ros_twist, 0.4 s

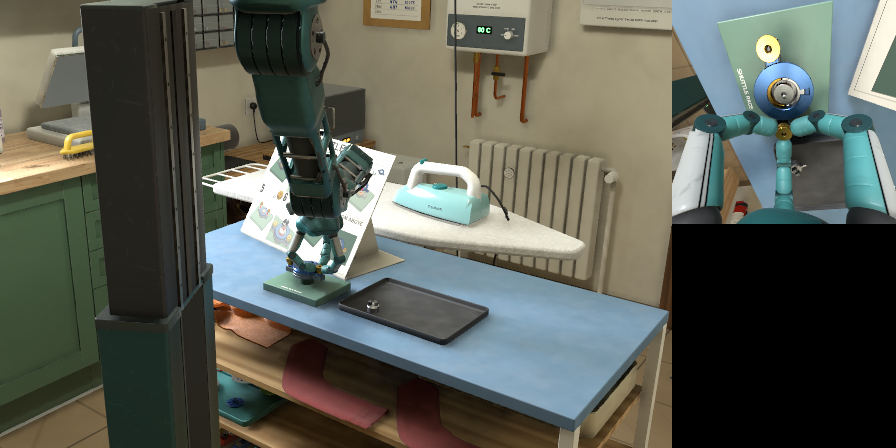R 68 435 58, 0 1 -100, 93 37 0, 18, tips 0 -17 136, 15 9 135, -15 8 136. Base. Camera 307 -1081 691, -13 94 -32, 99 14 1

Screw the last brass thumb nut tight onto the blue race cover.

twist: {linear: {x: 0.000, y: -0.001, z: -0.003}, angular: {x: -0.01, y: 0.01, z: -0.91}}
gripper: {position: 0.000}
thumb: {thumb_x: 0.000, thumb_y: 0.017, thumb_z: -0.014}
index: {index_x: -0.026, index_y: -0.015, index_z: -0.021}
middle: {middle_x: 0.026, middle_y: -0.015, middle_z: -0.022}
cmd_vel: {linear: {x: 0.000, y: 0.000}, angular: {z: 0.000}}
